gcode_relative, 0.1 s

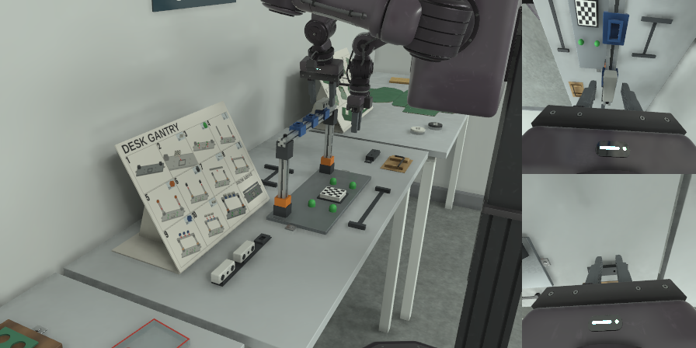R 399 -474 872, 0 0 -100, 0 -100 0, 24. L 411 -156 1038, 0 -26 -97, 100 -1 0, 46. Base. Camera -75 1174 1399, 42 -82 -39, -89 -46 2

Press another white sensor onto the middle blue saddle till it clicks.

T2 G91 G1 X-0.2 Y12.2 Z6.0 A0.6 B0.1 C0.0 S45.9
